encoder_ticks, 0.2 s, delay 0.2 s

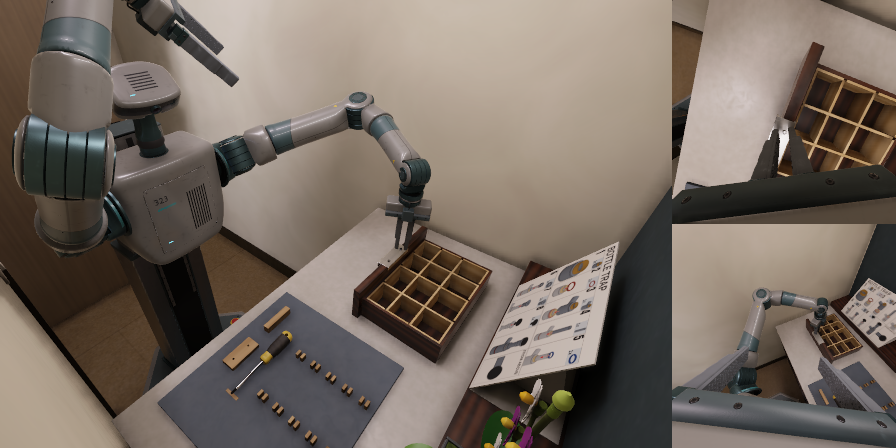R joints 129 7 -34 97 114 -99 -116, 276 90 677, 18 67 -72, 84 -48 -24, 128. L joints 118 55 -125 96 -75 78 150, 608 412 133, 0 0 -100, 91 42 0, 17. Torso joints 671. Base. Camera 914 -410 849, -45 66 -60, 81 58 3
3512,2128,1663,3151,3347,919,725,128,3395,2671,627,3144,1194,2931,3750,17,671,0,0,2048

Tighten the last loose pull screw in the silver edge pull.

3512,2128,1663,3151,3347,919,725,128,3385,2672,626,3145,1188,2921,3751,17,671,0,0,2048
